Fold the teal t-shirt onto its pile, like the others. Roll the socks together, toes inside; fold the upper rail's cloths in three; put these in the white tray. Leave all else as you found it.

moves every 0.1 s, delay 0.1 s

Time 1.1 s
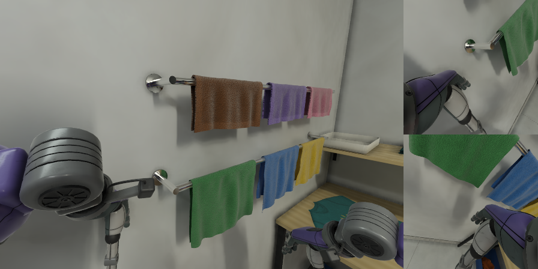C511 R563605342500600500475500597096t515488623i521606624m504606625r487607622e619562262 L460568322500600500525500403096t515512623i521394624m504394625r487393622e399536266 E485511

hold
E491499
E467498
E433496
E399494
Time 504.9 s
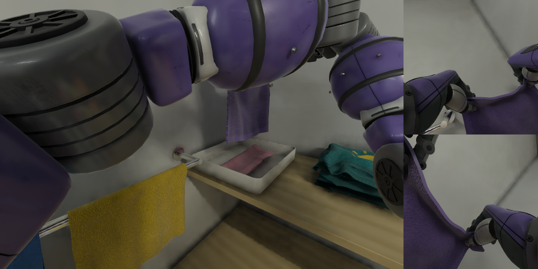C515 R552483398479554582463418544000t515537626i524549625m504548626r490543556e568527295 L522482366479553582537582456000t513462626i525452625m505450626r490457556e476501283 E500515

hold
hold
hold
hold
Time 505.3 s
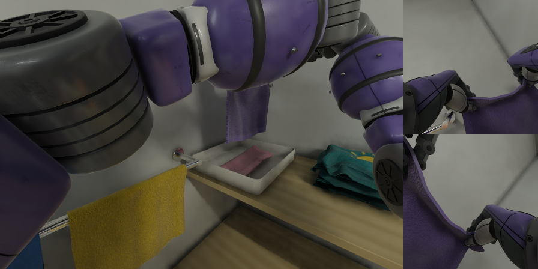C515 R552482398479553582463418544000t515537626i524549625m504548626r490543556e569527297 L522482366479553582537582457000t513462626i525452625m505450626r490457556e477502284 E500515

hold
hold
hold
hold
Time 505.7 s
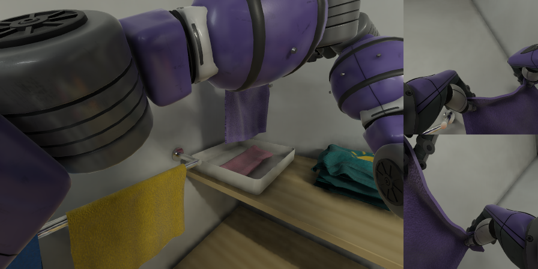C515 R552482398479553582463418544000t515537626i524549625m504548626r490543556e569527296 L522482366479553582537582457000t513462626i525452625m505450626r490457556e477502284 E500515

hold
hold
hold
hold
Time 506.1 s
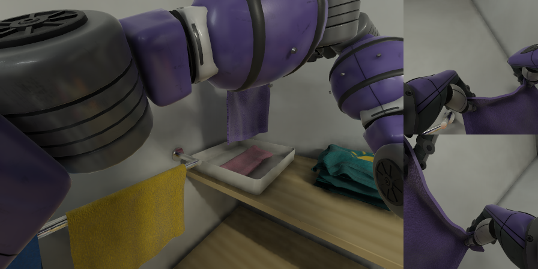C515 R552482398479553582463418544000t515537626i524549625m504548626r490543556e569527296 L522482366479553582537582457000t513462626i525452625m505450626r490457556e477502284 E500515

hold
hold
hold
hold
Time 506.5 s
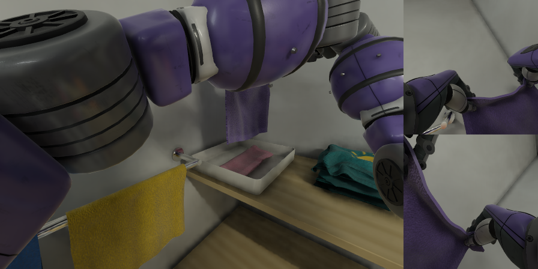C515 R552482398479553582463418544000t515537626i524549625m504548626r490543556e569527296 L522482366479553582537582457000t513462626i525452625m505450626r490457556e477502284 E500515

hold
hold
hold
hold
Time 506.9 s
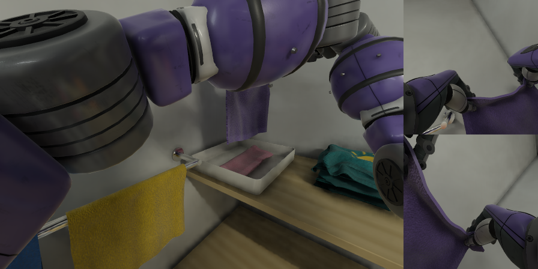C515 R552482398479553582463418544000t515537626i524549625m504548626r490543556e569527296 L522482366479553582537582457000t513462626i525452625m505450626r490457556e477502284 E500515

hold
hold
hold
R500501501 L500501501
R499503502 L499503502
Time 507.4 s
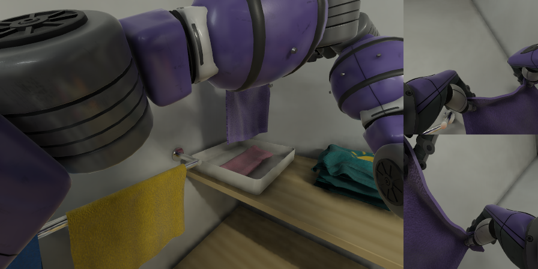C515 R552482398479553582463418544000t515537626i524549625m504548626r490543556e569527296 L522482366479553582537582457000t513462626i525452625m505450626r490457556e477502284 E500515

R497506503499500499500 L498506503499500499500
R496509505 L496509504
R495512507499500499500 L495512505498500499500
R494515509498500499500 L494516507498500499500
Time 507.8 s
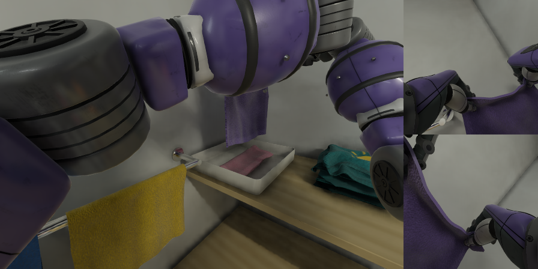C515 R551486400480555581462419545000t515537626i524549625m504548626r490543556e568528297 L521486368480554581538581455000t513462626i525452625m505450626r490457556e475503286 E500515

R493517510498500498500 L494517509498500498500
R493518510498500498500 L493518509498500498500
R493518510498500498500 L494518509497500498500
R494516509498500498500 L494516508
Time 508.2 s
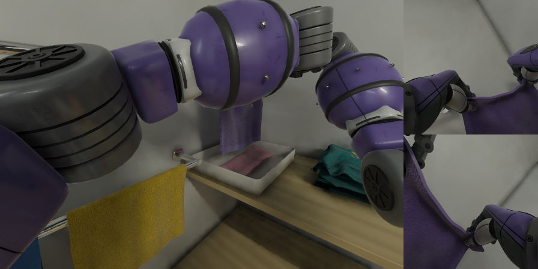C515 R548492404481557580460421547000t515537626i524549625m504548626r490543556e567529297 L518492371481557580540579453000t513462626i525452625m505450626r490457556e472506288 E500515

R494513507498500498500 L495514506498500499500
R496510505 L496510504
R497507504 L497507503499500499500
L499504502
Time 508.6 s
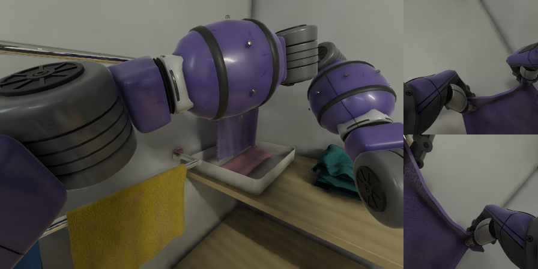C515 R546497406482559579458423548000t515537626i524549625m504548626r490543556e565529298 L516498374482559579541577452000t513462626i525452625m505450626r490457556e470509290 E500515

R500502501 L500502501
hold
hold
hold
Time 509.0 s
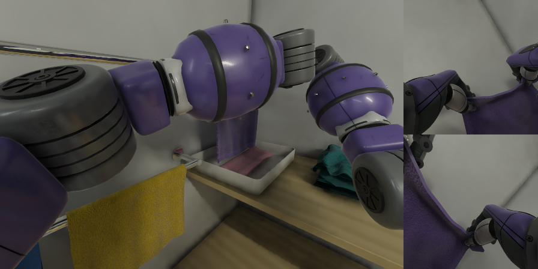C515 R546498407482559579458423548000t515537626i524549625m504548626r490543556e564530298 L516499374482559578542577451000t513462626i525452625m505450626r490457556e470509291 E500515

hold
hold
hold
hold
